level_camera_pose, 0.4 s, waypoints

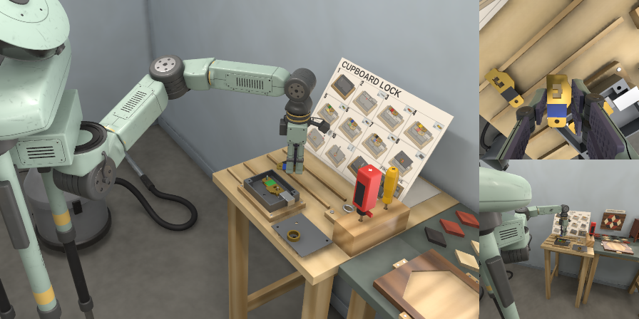R 158 854 1184, 1 100 0, -12 0 -99, 31. Base. Camera 932, 0 58 82, 100 0 0
R539713546501600500488500401031 B500500500

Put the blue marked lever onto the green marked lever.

R530713537500600500434500424021
